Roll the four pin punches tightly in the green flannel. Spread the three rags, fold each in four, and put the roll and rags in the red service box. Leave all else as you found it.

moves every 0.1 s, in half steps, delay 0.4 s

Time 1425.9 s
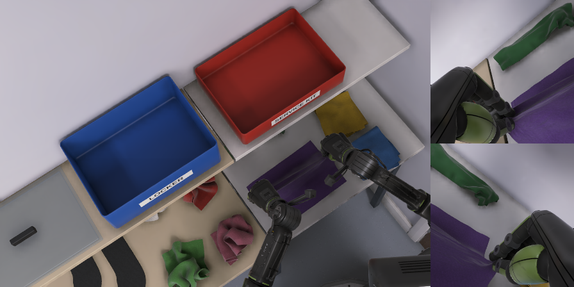C567 R546960423491599515447483583000t513542625i523550626m503551626r488547622l472548609e627939361 L496958392490598514553517417000t515462625i523450625m504452625r487453622l472451609e482930295

R516456472516500512500 L516456472516500512500
R514462476514500508500 L513462477513500510500
R510474483509500505500 L509474484509500505500
R505486491505500503500 L505488491
L502496497502500501500
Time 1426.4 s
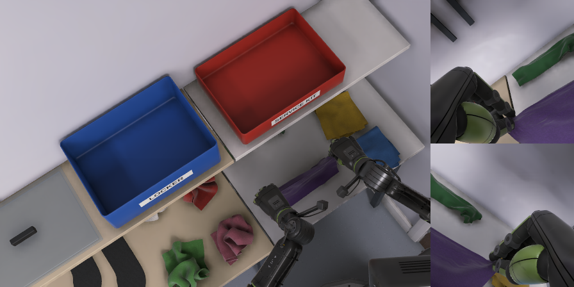C567 R549947418482594528449467579000t513541625i523550626m503551626r488547622l472548609e635940355 L500946387482594528550533420000t515462625i523450625m504452625r487453622l472451609e480931291

hold
hold
hold
hold
hold
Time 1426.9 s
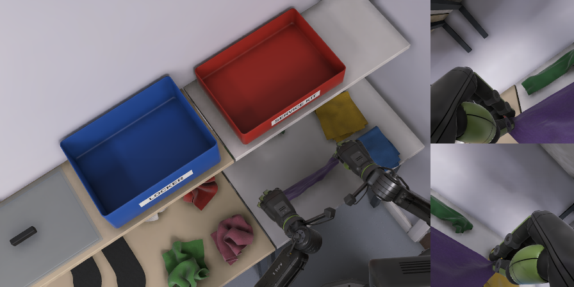C567 R552940414477590537452456576000t513541625i523550626m503551626r488547622l472548609e638941351 L502939383476590536548543424000t515462625i523450625m504452625r487453622l472451609e480932289

R497498496
hold
hold
hold
hold
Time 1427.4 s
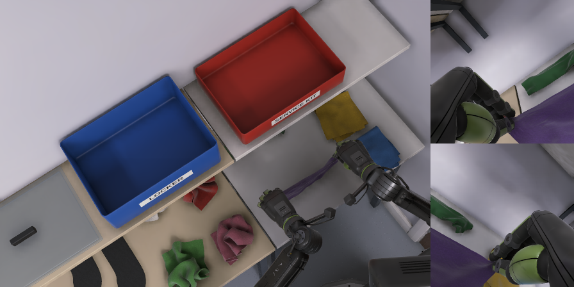C567 R552940414477590537451457576000t513541625i523550626m503551626r488547622l472548609e638941351 L502939383476590536548543424000t515462625i523450625m504452625r487453622l472451609e480932289

hold
hold
hold
hold
hold
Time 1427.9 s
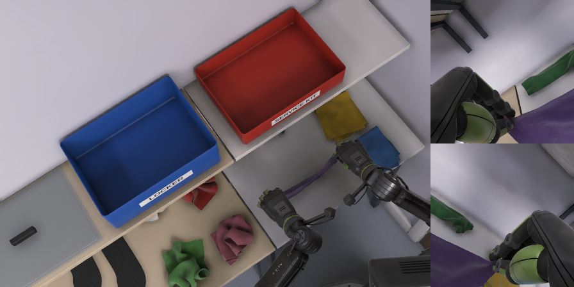C567 R552940414477590537451457576000t513541625i523550626m503551626r488547622l472548609e638941351 L502939383476590536548543424000t515462625i523450625m504452625r487453622l472451609e480932289

hold
hold
hold
R509498484505500503500 L508498486503500502500
R518500471510500506500 L517498470509500505500
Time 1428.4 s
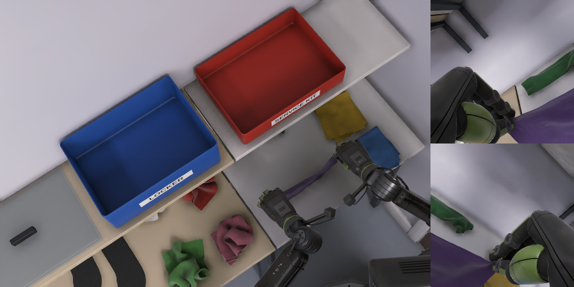C567 R552940414477590537451457576000t513541625i523550626m503551626r488547622l472548609e638941351 L502939383476590536548543424000t515462625i523450625m504452625r487453622l472451609e480932289

R528502454515500511500 L528500454516500509500
R535502442518500512500 L535504442518500512500e507518456
R537506438521500512500 L537508438520500513500e506516453
R536512440521500512500 L536512440521500512500e509518450
R533518445518500512500 L534518443519500511500e512518450
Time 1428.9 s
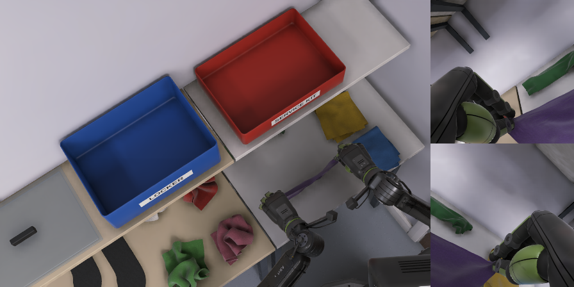C567 R553941412475588540452453574000t513541625i523550626m503551626r488547622l472548609e641941346 L504939380475589539547547425000t515462625i523450625m504452625r487453622l472451609e480933287

R532524447516500512500 L533522445516500512500e515514453
R529532452512500507500 L529530452513500510500e514512459
R523540458507500504500 L522540460
R517548470498500499500 L517548470498500499500
R511554481492500493500 L513552480491500495500
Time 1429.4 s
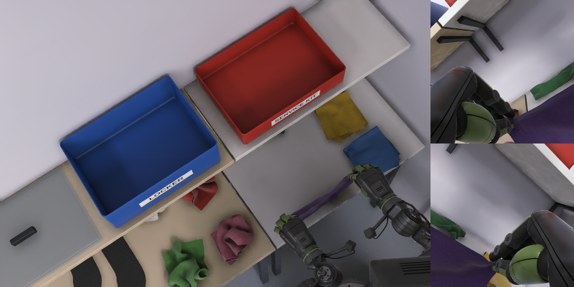C567 R563943397465576555459435564000t513541625i523550625m503551625r488547622l472548609e654938317 L514942365466576555541564436000t515462625i523451625m504452625r487453622l472451609e483938274

R507556492485500489500 L508556491483500490500
R501558498477500487500 L502558497478500486500e501500498
R498558503476500486500 L499558502477500485500
R497556505477500485500e522510567 L497554505477500485500
R497542505480500487500 L495544504480500487500
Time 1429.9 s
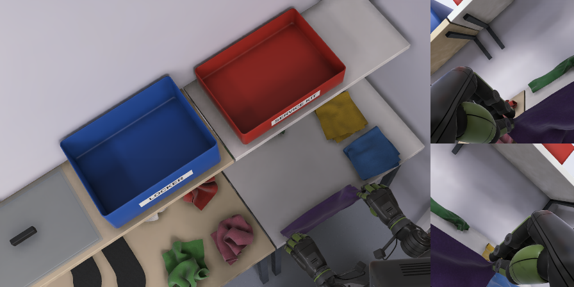C567 R569954386464574557460432562000t513541625i523550625m503551626r488547622l472548609e652932293 L520953355464574557539568438000t515462625i523451625m504452625r487453622l472451609e486941265

R498528503485500489500 L495530504484500491500
R497514501491500495500 L496514503491500495500
R498504499497500498500 L500502500
hold
hold
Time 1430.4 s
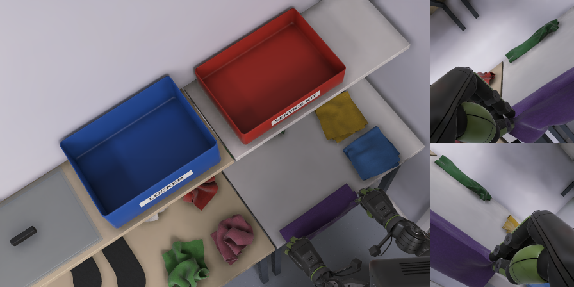C567 R570970386474588541453452574000t513541625i523550626m503551626r488547622l472548609e657935307 L520969355474588540547548426000t515462625i523451625m504452625r487453622l472451609e487941265

hold
hold
R499498502 L497500501
R498498503 L496500503
hold
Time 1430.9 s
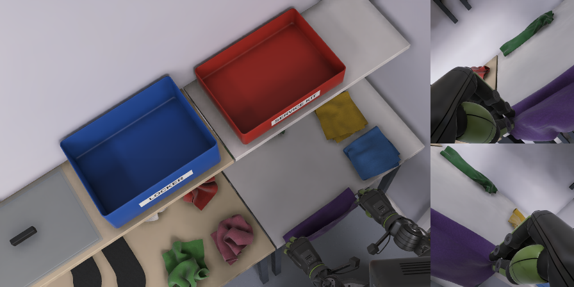C567 R570972386477590537452456576000t513541625i523550626m503551626r488547622l472548609e657935310 L520971355476590537548544424000t515462625i523451625m504452625r487453622l472451609e487941265

hold
L500498500
hold
hold
hold
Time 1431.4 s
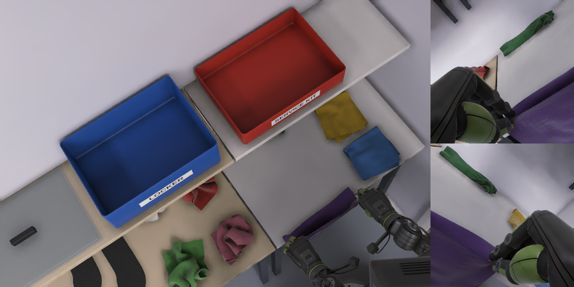C567 R569972387476590537452456576000t513541625i523550626m503551626r488547622l472548609e657935311 L520971355476590537548544424000t515462625i523451625m504452625r487453622l472451609e487941265

hold
hold
hold
hold
hold
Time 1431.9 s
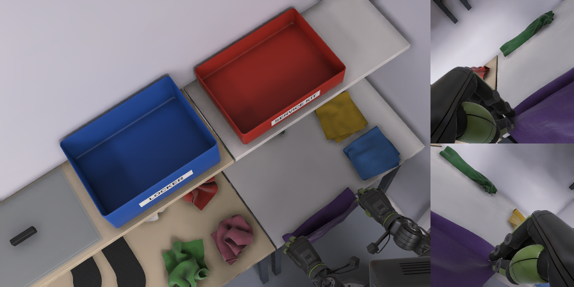C567 R569972387476590537452456576000t513541625i523550626m503551626r488547622l472548609e657935311 L520971355476590537548544424000t515462625i523451625m504452625r487453622l472451609e487941265

hold
hold
hold
hold
hold
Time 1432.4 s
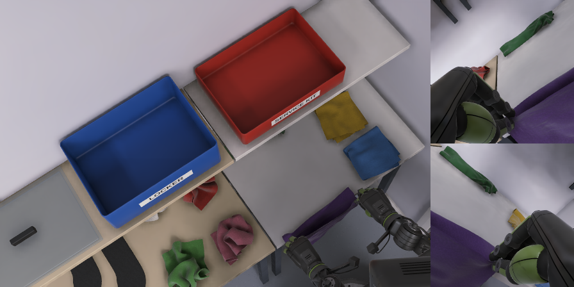C567 R569972387476590537452456576000t513541625i523550626m503551626r488547622l472548609e657935311 L520971355476590537548544424000t515462625i523451625m504452625r487453622l472451609e487941265

hold
hold
hold
hold
hold
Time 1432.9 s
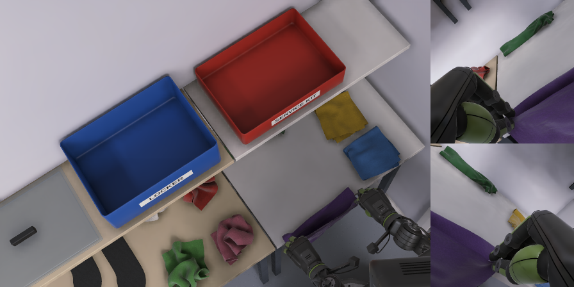C567 R569972387476590537452456576000t513541625i523550626m503551626r488547622l472548609e657935311 L520971355476590537548544424000t515462625i523451625m504452625r487453622l472451609e487941265

B495500500
B483500500
B469500500
B460500500
B460500500
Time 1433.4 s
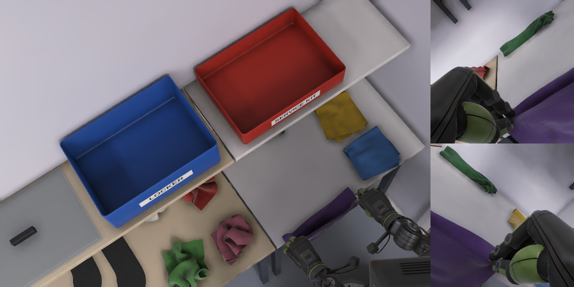C567 R569972387476590537452456576000t513541625i523550626m503551626r488547622l472548609e657935311 L520971355476590537548544424000t515462625i523451625m504452625r487453622l472451609e487941265

B469500500
B485500500
hold
hold
hold
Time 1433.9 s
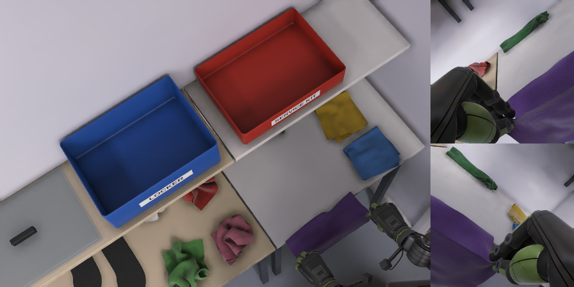C567 R577972375476590537452456576000t513541625i523550626m503551626r488547622l472548609e667935297 L528971343476590537548544424000t515462625i523451625m504452625r487453622l472451609e496941251

hold
hold
hold
hold
hold
